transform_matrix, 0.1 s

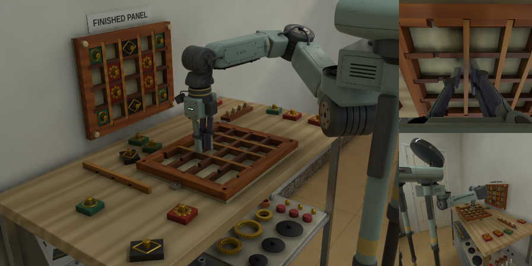R 590 109 56, 0 -1 -100, -1 -100 1, 20. Base. Camera -95 995 548, 57 -73 -38, -79 -61 -3
matrix: 1.000 -0.013 -0.005 0.590 -0.013 -1.000 -0.010 0.109 -0.005 0.010 -1.000 0.056; gripper: 0.020
base: 0.000 0.000 0.000

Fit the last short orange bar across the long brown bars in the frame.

matrix: 1.000 -0.012 -0.006 0.602 -0.012 -1.000 -0.011 0.125 -0.006 0.011 -1.000 0.076
